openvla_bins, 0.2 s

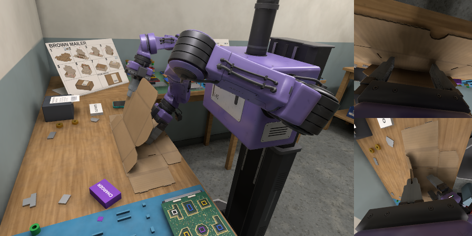R -186 -96 852, -35 93 10, 81 24 54, 2. L -126 62 821, -65 76 8, 41 44 -80, 94. Base. Camera 455, 6 -89 -45

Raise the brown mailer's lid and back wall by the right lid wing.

109 121 115 142 142 103 0 128 128 128 128 128 128 255 128 128 128
